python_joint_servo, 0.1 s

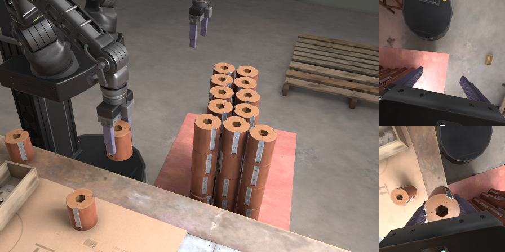R joints 31 17 13 105 -28 55 -4, 461 -383 388, 0 0 -100, 0 100 0, 74. L joints -6 11 -12 114 -22 56 6, 449 279 423, 0 0 -100, 0 100 0, 110. Torso joints 533. Camera 938 -1107 1101, -27 74 -61, 93 37 4
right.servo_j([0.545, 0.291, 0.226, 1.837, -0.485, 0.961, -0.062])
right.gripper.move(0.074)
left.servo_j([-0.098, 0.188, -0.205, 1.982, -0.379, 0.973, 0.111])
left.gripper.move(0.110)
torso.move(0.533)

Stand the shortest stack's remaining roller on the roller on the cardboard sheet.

right.servo_j([0.619, 0.289, 0.196, 1.753, -0.449, 1.000, -0.208])
right.gripper.move(0.065)
